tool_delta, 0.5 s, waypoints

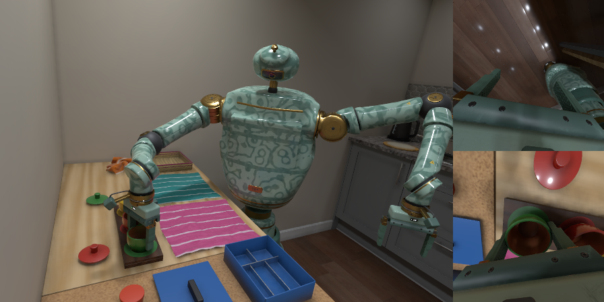R -201 489 682, -1 100 -1, -77 0 63, 76. L 588 461 716, 0 100 0, -94 0 33, 110. Base. Camera 537, 3 28 96, 99 -10 0

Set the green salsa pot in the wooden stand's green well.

R500500505500500500495 L500501500500500500500 B500500500
